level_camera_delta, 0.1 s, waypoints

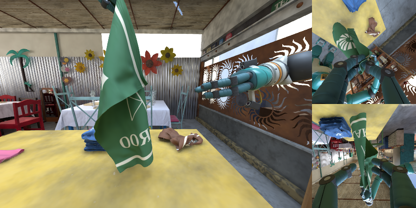R 129 11 281, -97 24 4, -4 1 -100, 35, tips 0 -26 145, 12 26 147, -12 25 147. L -100 -203 297, 47 88 12, 58 -41 70, 0, tips 0 0 143, 12 -4 148, -12 -4 147. Base. Head 0 10. Camera 1100, 0 17 98, 100 0 0

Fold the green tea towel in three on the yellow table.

R490485500501500499501t500500501i500501499m500500501 L499500500500500500501t500480487i500521488m500521488 B500500500 E500503
